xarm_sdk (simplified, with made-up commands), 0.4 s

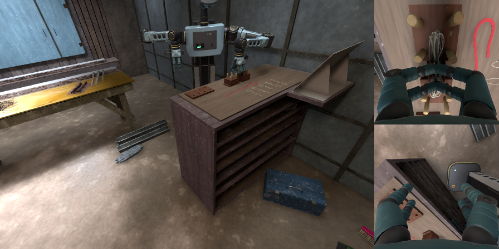R 399 -215 1028, 0 0 -100, -100 0 0, 89, tips 18 -53 131, 19 53 131, -19 53 131, -19 -53 131. L 400 229 945, 0 0 -100, 82 57 0, 0, tips 19 3 109, 19 -6 110, -19 -5 110, -19 5 110. Base. Camera 1682 -66 1403, -82 -8 -57, -4 100 -8
right.set_servo_cartesian([398.5, -215.2, 1028.3, 179.9, 0.0, -89.8])
right.set_gripper_position(680)
right.move_thumb(18.4, -52.7, 131.3)
right.move_index(18.6, 52.8, 131.4)
right.move_middle(-18.6, 52.8, 131.4)
right.move_ring(-18.6, -52.8, 131.0)
left.set_servo_cartesian([399.8, 228.9, 944.9, 180.0, 0.2, 124.8])
left.set_gripper_position(0)
left.move_thumb(18.6, 3.3, 109.5)
left.move_index(18.6, -6.4, 109.6)
left.move_middle(-18.6, -4.8, 109.7)
left.move_ring(-18.6, 4.8, 109.7)
base.move(0.0, 0.0, 0.0)

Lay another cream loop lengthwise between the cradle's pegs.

right.set_servo_cartesian([398.4, -215.3, 1028.2, 179.9, 0.0, -89.8])
right.set_gripper_position(681)
right.move_thumb(18.4, -52.6, 131.3)
right.move_index(18.6, 52.6, 131.2)
right.move_middle(-18.6, 53.2, 131.4)
right.move_ring(-18.6, -53.3, 131.4)
left.set_servo_cartesian([399.5, 228.7, 943.6, 179.9, 0.2, 124.8])
left.set_gripper_position(254)
left.move_thumb(18.6, 25.3, 109.2)
left.move_index(18.6, -25.3, 109.4)
left.move_middle(-18.6, -26.6, 109.2)
left.move_ring(-18.6, 26.7, 109.2)
base.move(0.1, 0.0, 0.0)
